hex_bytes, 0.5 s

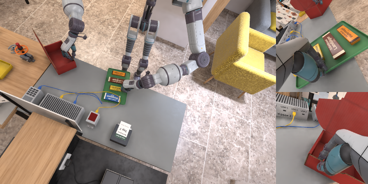R -318 1113 759, 11 98 -14, -77 0 -64, 0, tips 22 47 153, 30 66 155, 6 66 154. L 129 1162 539, -2 100 -3, 99 1 -13, 0, tips 21 -55 151, 31 -64 155, 6 -64 153. Base. Camera 1992, 17 90 41, 98 -18 0

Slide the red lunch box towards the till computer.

ADB6BE87F85D8015FBFFF80B86F7CE7F57BA7DF8047D57F25FF7B380C8058048C8FFF8077F37F380180D7F97FD81A7FE800800800
